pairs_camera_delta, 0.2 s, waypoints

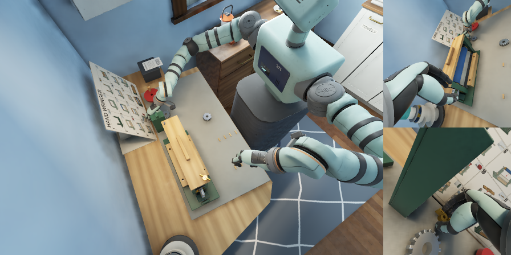R -198 -53 996, 5 47 88, -91 39 -15, 26, tips 13 20 104, 18 58 105, 3 59 105. L 171 113 562, 6 45 89, 96 21 -17, 23, tips 13 -21 105, 17 -57 105, 4 -57 105. Base. Camera 875, -6 -45 -89

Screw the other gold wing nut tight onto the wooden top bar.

R: position x=+0 y=+0 z=+0 grip=-4 thumb thumb_x=+0 thumb_y=+3 thumb_z=+0 index index_x=+0 index_y=-3 index_z=+0 middle middle_x=+0 middle_y=-3 middle_z=+0 | L: position x=+0 y=+0 z=+0 grip=+1 thumb thumb_x=+0 thumb_y=+0 thumb_z=+0 index index_x=+0 index_y=+0 index_z=+0 middle middle_x=+0 middle_y=+0 middle_z=+0 | base forward=+0 left=+0 turn_left=+0.0
